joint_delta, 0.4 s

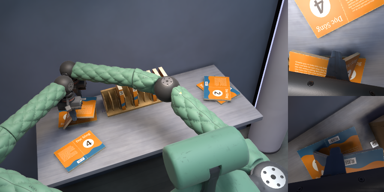R joints 100 -12 -93 45 90 -89 -106, 935 300 105, 18 -6 -98, -30 -95 0, 0. L joints 114 55 -110 101 104 -90 27, 774 351 103, -4 1 -100, 30 95 0, 0. Torso joints 454. Base. Camera -277 253 1067, 73 -19 -66, -32 -95 -8

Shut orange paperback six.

R504498506496503492496500 L504499505497502495500500 B500500500
